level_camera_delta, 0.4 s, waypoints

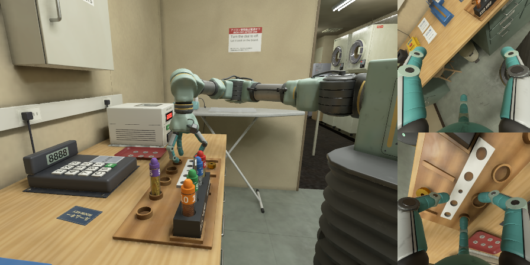R -48 245 667, 0 100 0, -99 0 14, 60, tips 0 -38 140, 33 19 140, -33 19 140. L 263 42 71, -68 68 27, 41 4 91, 142, tips 0 82 147, 71 -41 147, -71 -41 147. Base. Camera 308, 0 23 97, 100 0 0

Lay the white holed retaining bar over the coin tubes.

R503546500500496500501t500500500i501500500m500500500 L500500500 B500500500
